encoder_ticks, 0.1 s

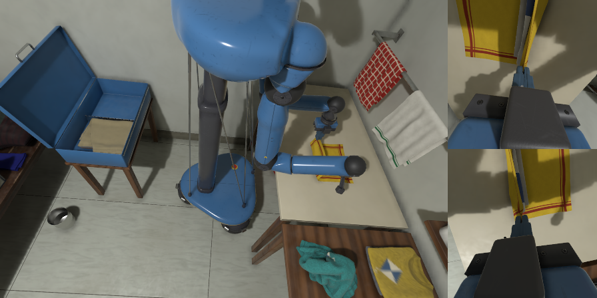R joints 14 0 116 28 -112 -94, 442 -201 374, 13 42 -90, 99 0 15, 2. L joints -32 9 108 -4 -111 -60, 440 9 366, 11 0 -99, -99 0 -11, 2. Torso joints 666. Base. Camera -110 -730 1215, 6 58 -81, 99 4 10
2202,2053,3365,2372,779,982,2,1688,2150,3275,2006,783,1367,2,666,0,0,2048

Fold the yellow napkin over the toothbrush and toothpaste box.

2194,2080,3328,2364,773,990,0,1702,2172,3243,2015,777,1356,2,666,0,0,2048
